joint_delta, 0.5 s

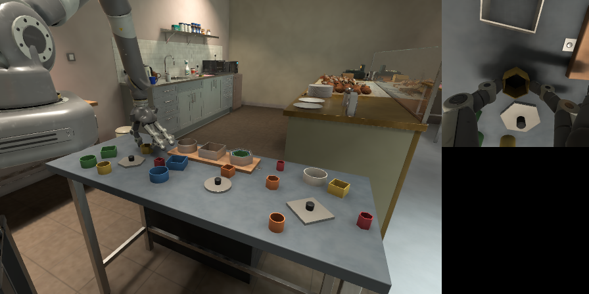R joints -44 53 5 98 -17 34 111, 432 415 892, 0 0 -100, 43 -90 0, 46, tips 0 -35 176, 30 125 157, 0 34 178, -30 124 157. Torso joints 907. Base. Camera 77 -549 1271, 59 71 -38, 77 -64 0

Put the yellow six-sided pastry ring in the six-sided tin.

R503472502512500518490484t500504499i500487511m500494499r500489509 B500500500
